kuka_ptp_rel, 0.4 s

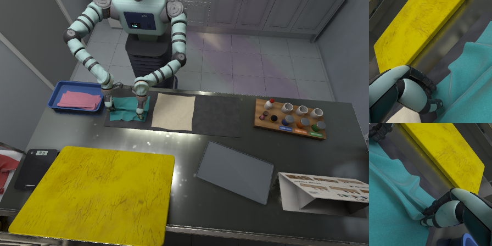R joints 94 42 -97 79 -138 59 -119, 643 -117 22, 1 0 -100, 100 0 1, 0, tips 13 33 106, 20 40 105, 4 42 106. L joints 73 25 -51 64 59 -82 73, 672 72 29, -1 0 -100, -100 1 1, 19, tips 13 -24 104, 17 -55 105, 4 -55 106. Torso joints 228. Base. Camera 1202 367 1055, -44 -2 -90, -9 100 1

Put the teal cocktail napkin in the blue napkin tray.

L: PTP_REL {A1 -0.57, A2 -0.27, A3 -0.28, A4 -0.52, A5 -0.84, A6 1.12, A7 -0.31}
L: GRIP(18.7)
